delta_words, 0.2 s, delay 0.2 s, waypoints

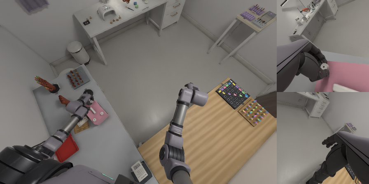R 337 737 279, 0 100 0, 38 0 93, 96, tips 15 -12 123, 26 105 124, 5 106 125, -16 106 122, -40 102 103. L -406 919 270, 0 100 -1, -12 -1 -99, 16, tips 15 -29 124, 22 -59 125, 5 -60 126, -12 -43 56, -28 -40 51. Base. Camera 1052, 0 93 36, 100 0 0

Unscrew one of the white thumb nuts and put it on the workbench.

R right 0 L down 1 near 1 ccw 39 close 14t502487497i499507498m500508497r500501501l500501501 B500500500
